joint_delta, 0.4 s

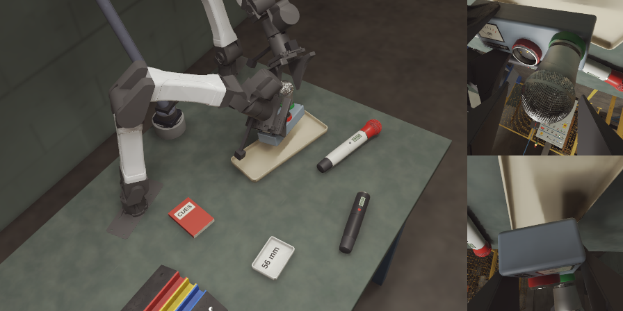R joints 46 9 108 25 75 -35, 343 22 942, 22 60 -77, -98 13 -18, 62. L joints 25 -21 124 28 78 8, 342 126 1014, 58 -49 -65, 46 86 -24, 75. Camera 704 -859 1960, -32 57 -76, 91 42 -7

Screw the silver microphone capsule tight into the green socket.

R500500500500500500490 L493611357693570879500
